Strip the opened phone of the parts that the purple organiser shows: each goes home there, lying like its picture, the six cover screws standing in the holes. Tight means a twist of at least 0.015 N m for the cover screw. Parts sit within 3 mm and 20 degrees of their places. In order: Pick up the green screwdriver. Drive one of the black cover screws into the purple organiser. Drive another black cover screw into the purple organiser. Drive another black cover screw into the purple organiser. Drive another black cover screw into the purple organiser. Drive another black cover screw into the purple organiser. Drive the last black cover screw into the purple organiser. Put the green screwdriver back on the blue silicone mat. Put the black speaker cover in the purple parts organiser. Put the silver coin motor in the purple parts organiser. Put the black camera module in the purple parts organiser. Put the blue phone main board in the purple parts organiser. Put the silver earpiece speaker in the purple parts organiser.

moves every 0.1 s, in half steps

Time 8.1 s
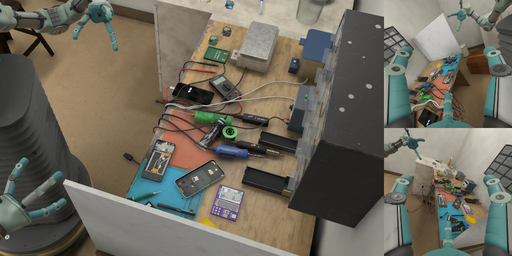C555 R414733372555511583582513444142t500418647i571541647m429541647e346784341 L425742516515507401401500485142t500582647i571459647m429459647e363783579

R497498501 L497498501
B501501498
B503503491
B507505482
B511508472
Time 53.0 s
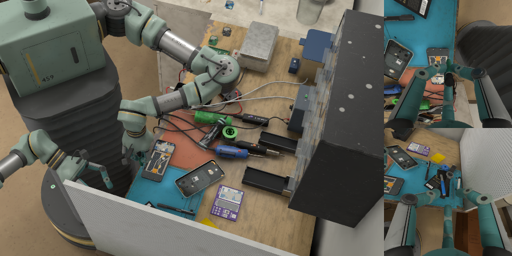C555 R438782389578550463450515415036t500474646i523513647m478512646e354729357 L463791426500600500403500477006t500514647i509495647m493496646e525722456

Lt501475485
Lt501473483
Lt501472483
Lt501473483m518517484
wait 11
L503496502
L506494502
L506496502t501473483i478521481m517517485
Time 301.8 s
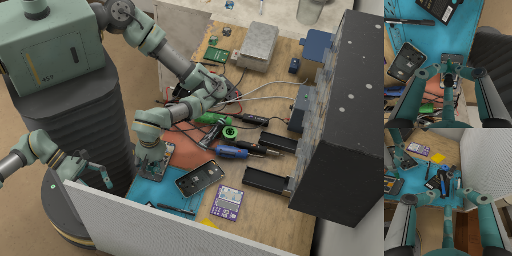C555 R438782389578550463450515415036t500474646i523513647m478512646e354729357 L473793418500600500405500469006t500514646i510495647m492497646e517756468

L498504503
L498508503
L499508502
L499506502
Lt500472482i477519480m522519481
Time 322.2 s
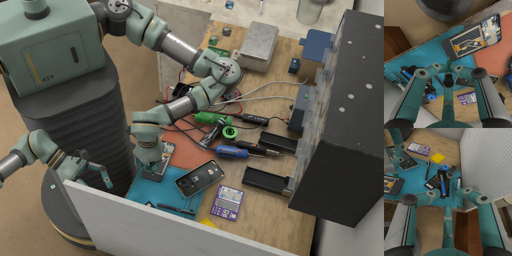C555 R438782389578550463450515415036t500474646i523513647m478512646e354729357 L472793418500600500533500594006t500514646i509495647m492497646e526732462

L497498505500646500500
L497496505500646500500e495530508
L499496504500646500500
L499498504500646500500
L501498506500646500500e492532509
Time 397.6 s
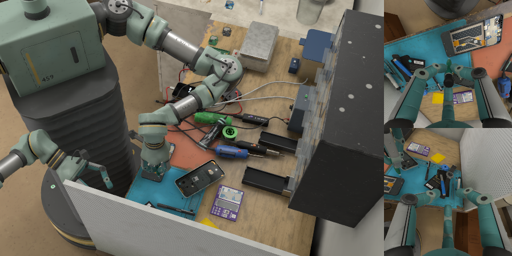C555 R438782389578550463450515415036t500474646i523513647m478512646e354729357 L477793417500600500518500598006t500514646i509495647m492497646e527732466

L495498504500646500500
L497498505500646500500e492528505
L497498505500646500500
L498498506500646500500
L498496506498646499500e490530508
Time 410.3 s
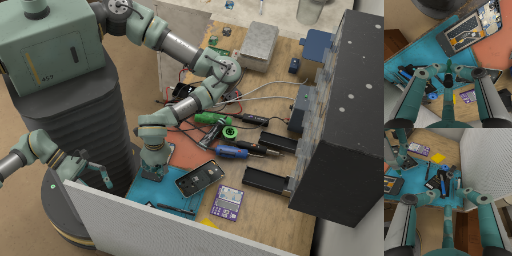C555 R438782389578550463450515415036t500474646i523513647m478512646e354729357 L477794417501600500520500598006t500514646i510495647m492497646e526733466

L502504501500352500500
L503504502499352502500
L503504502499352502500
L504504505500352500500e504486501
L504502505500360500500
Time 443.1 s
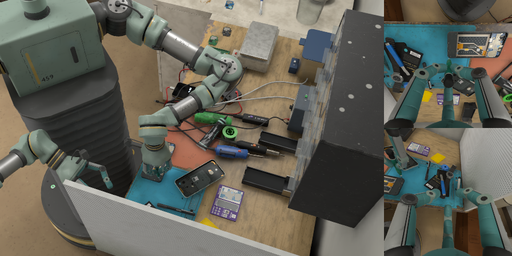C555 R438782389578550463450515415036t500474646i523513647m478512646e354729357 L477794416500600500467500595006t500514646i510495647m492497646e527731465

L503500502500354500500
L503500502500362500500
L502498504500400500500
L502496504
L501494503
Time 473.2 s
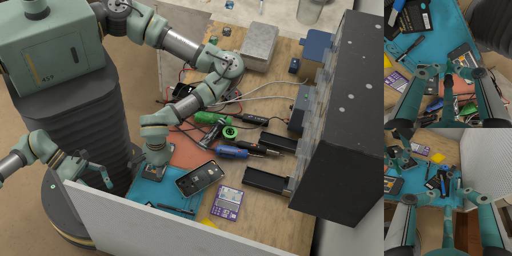C555 R438782389578550463450515415036t500474646i523513647m478512646e354729357 L478794417500600500407500536006t500514646i510495647m492496646e528727465

L499490502i479518483m519519483
L499490502
L499490502t500473483
L499492502t500472482
hold
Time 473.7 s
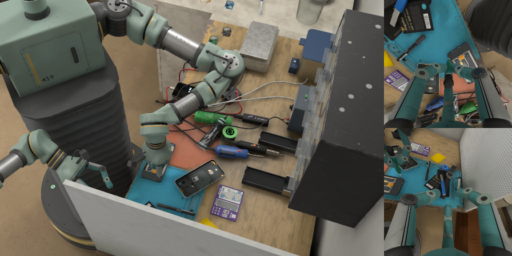C555 R438782389578550463450515415036t500474646i523513647m478512646e354729357 L478793417500600500407500536007t500514646i510495647m492497646e528726465

hold
hold
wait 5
L497498501500548500500e496516499
L497500498500596500500
L496500499500634500500
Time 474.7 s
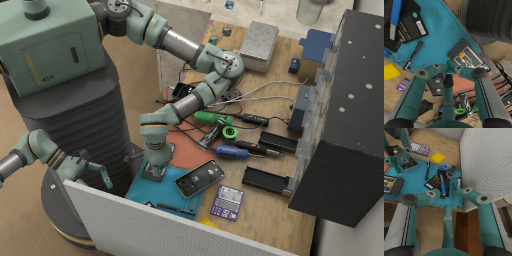C555 R438782389578550463450515415036t500474646i523513647m478512646e354729357 L477793417500600500423500563007t500514646i510495647m492497646e528728465

L496500499500644500500t500470480i475520479m523520479
L494498501500644500500t500468477i472522474m526522475e493528503
L493498503500646500500t500466476i469523471m529523471
L492498505500646500500t500467476
L494498506500646500500e492530505
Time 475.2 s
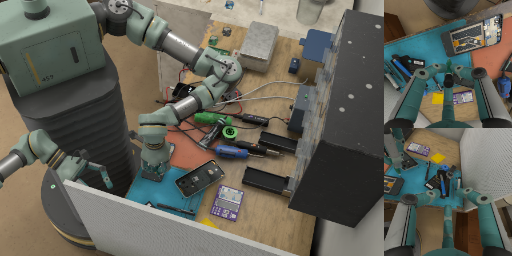C555 R438782389578550463450515415036t500474646i523513647m478512646e354729357 L477793417500600500518500598006t500514646i509495647m492497646e527733466

L495498504500646500500e492530505
L497498505500646500500
L498498506498646499500
L498498506500646500500e493532510
L500498507500646500500
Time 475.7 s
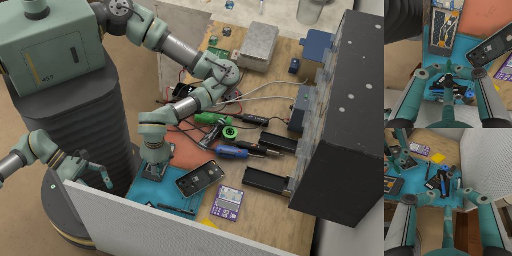C555 R438782389578550463450515415036t500474646i523513647m478512646e354729357 L476793418500600500591500542006t500514646i509495647m492497646e525738467

L500498507500646500500
L501496506500646500500e490530508
L501496506500646500500
L502496504500646500500
L503498502498646499500e486536507
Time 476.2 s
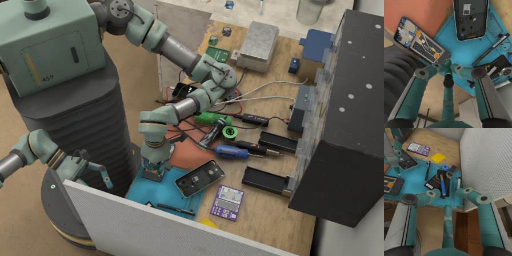C555 R438782389578550463450515415036t500474646i523513647m478512646e354729357 L477793419500600500574500432006t500514646i509495647m492497646e524745469

L504498501498646499500
L503498502498646499500
L504498501500646500500e481536504
L503498499500646500500
L501498498500646500500e473542501
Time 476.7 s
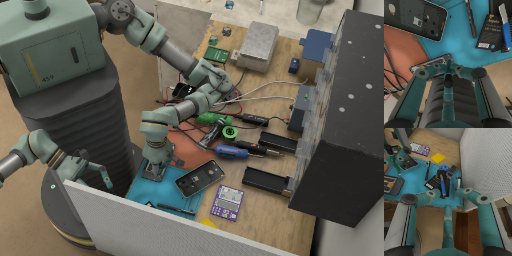C555 R438782389578550463450515415036t500474646i523513647m478512646e354729357 L478793418500600500476500403006t500514646i509495647m492497646e520752471

L499498497500646500500
L501498496500644500500
L501498496500638500500e473536497
L499500497498598499500
L499504502
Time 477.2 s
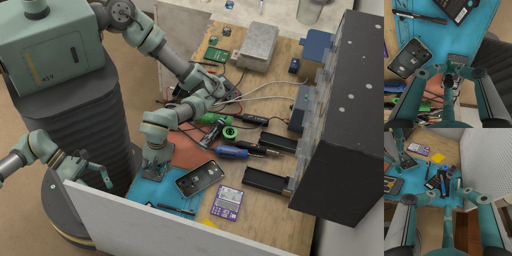C555 R438782389578550463450515415036t500474646i523513647m478512646e354729357 L478793417500600500408500462006t500514646i509495647m492497646e515759471

L499502502498516499500
Lt500471481i475521478m523520478
Lt500474484i480519483m519519483
hold
hold
Lt500472483
hold
hold
L499498502
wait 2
L496500502e505494496
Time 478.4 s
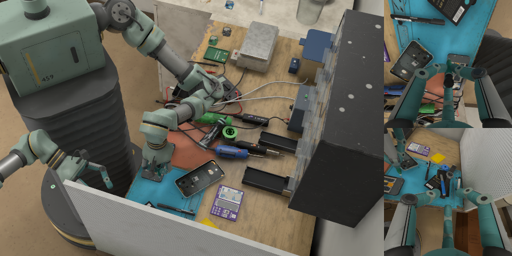C555 R438782389578550463450515415036t500474646i523513647m478512646e354729357 L478794417500600500406500465007t500514646i510495647m492497646e514761472

L496502502e507492497
L498504503e506494499
L498504503500478500500t500471481i477519481m521519481e510484499
L499506504500434500500t500468478i474521477m525521477
L498504506500390500500t500467476i471522473m528522473
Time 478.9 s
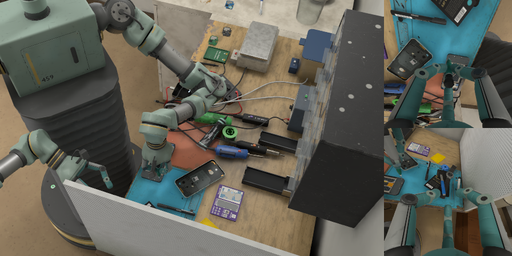C555 R438782389578550463450515415036t500474646i523513647m478512646e354729357 L478794417500600500409500460006t500514646i510495647m492497646e517757471

L498504506502364501500i469523471m529523471
L496504507502354501500
L496504507502352501500e517472496
L496504507500352500500e513476499
L494504506500352500500e509480497
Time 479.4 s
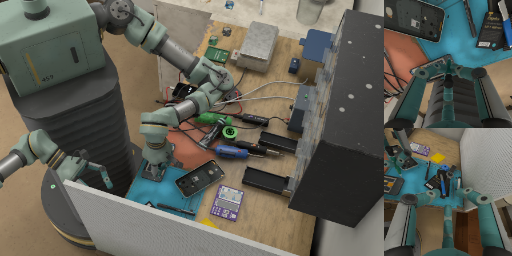C555 R438782389578550463450515415036t500474646i523513647m478512646e354729357 L478794418500600500493500400006t500514646i510495647m492497646e522749471

L495504504500352500500
L493504503500352500500
L493504503500352500500
L492504502500352500500e507478490
L493504500501352503500
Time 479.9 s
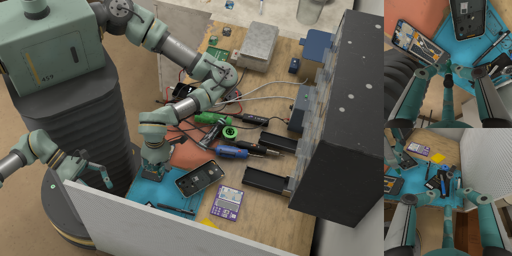C555 R438782389578550463450515415036t500474646i523513647m478512646e354729357 L477794418501600500584499445006t500514646i510495647m492496646e525742469

L494504498501352503500
L497504498502352501500e504484491
L497504498500352500500
L497504498500352500500
L499504497500352500500
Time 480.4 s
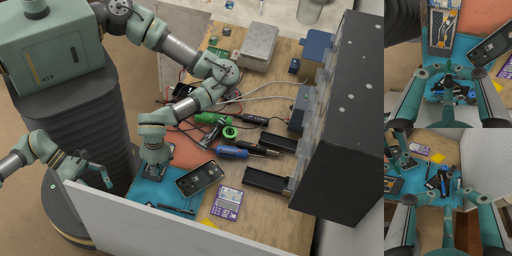C555 R438782389578550463450515415036t500474646i523513647m478512646e354729357 L476794418500600500588500547006t500514646i510495647m492496646e526737467

L501504498500352500500
L502504497500352500500e504482493
L503504499500352500500
L503504499499352502500
L504504501500352500500e504486498
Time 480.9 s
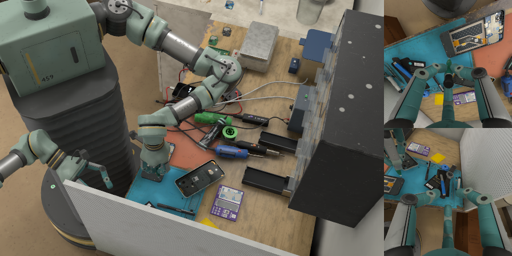C555 R438782389578550463450515415036t500474646i523513647m478512646e354729357 L476794417500600500501500600006t500514646i510495647m492497646e527732465

L503504502500352500500
L503504502502352501500
L504504505500354500500
L504504505500374500500
L501502506500418500500
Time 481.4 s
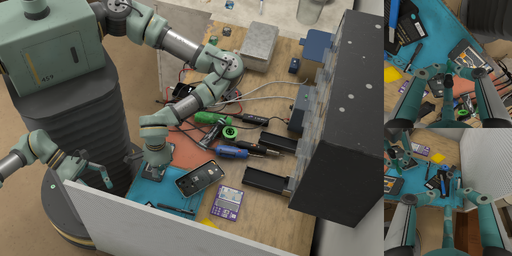C555 R438782389578550463450515415036t500474646i523513647m478512646e354729357 L477794417500600500414500551006t500514646i510495647m492497646e528727464

L499500504
L499498504e499508502
L499496504
Lt500468478i471522473m526523474
L499494502t500473483i477519480m520520481
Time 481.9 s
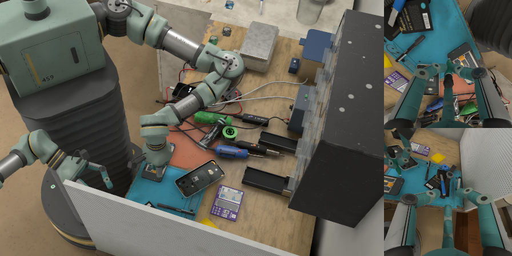C555 R438782389578550463450515415036t500474646i523513647m478512646e354729357 L478794417500600500407500536006t500514646i510495647m492497646e528727465

L497492501t500474484i479518482m519519483
L497488501
L497488501
L499488502t500472482
hold
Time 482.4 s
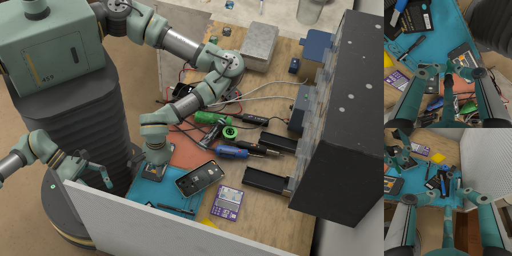C555 R438782389578550463450515415036t500474646i523513647m478512646e354729357 L478792417500600500407500536007t500514646i510495647m492497646e528726465

hold
hold
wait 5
L497500501500546500500
L496502499500594500500
L493504500500632500500
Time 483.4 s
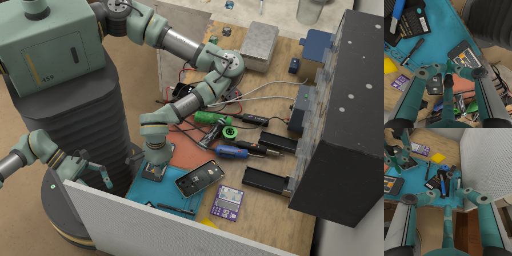C555 R438782389578550463450515415036t500474646i523513647m478512646e354729357 L478792417500600500416500555007t500514646i510495647m492497646e528726465

L493502500500640500500t500470480i475520478m523521479e493532503
L493498503500642500500t500468478i472521474m526522475
L493498503500642500500t500466476i469523470m529523471
L495496504500644500500t500467476
L495498504500644500500e493526503
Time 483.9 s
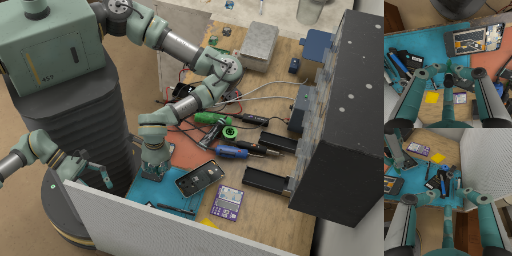C555 R438782389578550463450515415036t500474646i523513647m478512646e354729357 L477793417500600500494500600006t500514646i510495647m492497646e527732465

L495498504500644500500
L496498507500644500500
L498498506500642500500e493530507
L498496506500642500500
L498498506500642500500
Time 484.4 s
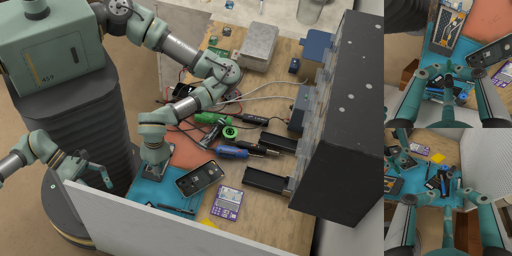C555 R438782389578550463450515415036t500474646i523513647m478512646e354729357 L476793418500600500589500546006t500514646i510495647m492497646e526737467

L498496506500644500500e492530509
L501498506500644500500
L501498506500644500500
L502498504498642499500
L502498504498642499500e489534510
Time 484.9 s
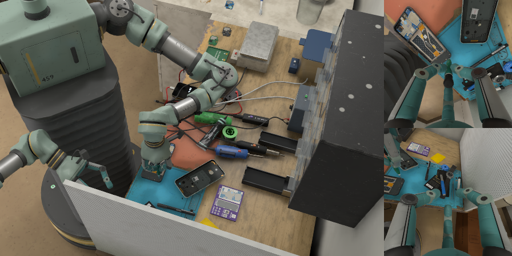C555 R438782389578550463450515415036t500474646i523513647m478512646e354729357 L477793419500600500584500446006t500514646i510495647m492497646e524743469

L503496502500642500500
L503498502500644500500
L504498501500644500500e482536505
L503498499500636500500
L502500501500596500500
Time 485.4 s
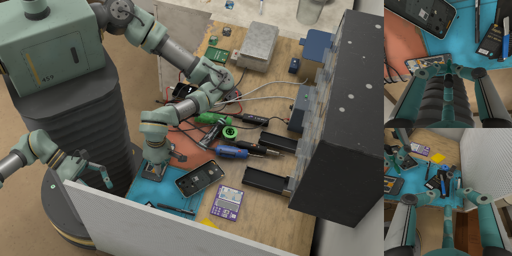C555 R438782389578550463450515415036t500474646i523513647m478512646e354729357 L478793418500600500496500400006t500514646i510495647m492497646e522750471

L500504500500552500500
hold
Lt500471482i475520478m523521479
Lt500474484i479518482m519519483
hold
hold
